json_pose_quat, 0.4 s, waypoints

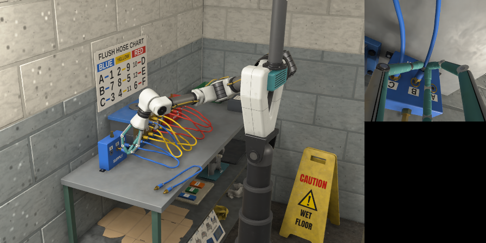R 646 60 81, 34 18 -92, -12 98 14, 4, tips 0 -10 198, 6 5 197, -1 7 194. Base. Camera -618 1538 1027, 50 -78 -38, -84 -55 1
{"arm": {"position": [0.646, 0.060, 0.081], "rotation": [0.177, -0.048, 0.980, 0.081], "gripper": 0.004, "thumb": [0.000, -0.010, 0.198], "index": [0.006, 0.005, 0.197], "middle": [-0.001, 0.007, 0.194]}, "base": [0.000, 0.000, 0.000]}

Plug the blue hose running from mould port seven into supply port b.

{"arm": {"position": [0.653, 0.063, 0.080], "rotation": [0.163, -0.039, 0.983, 0.077], "gripper": 0.057, "thumb": [0.000, 0.027, 0.179], "index": [-0.036, -0.021, 0.170], "middle": [0.031, -0.018, 0.173]}}
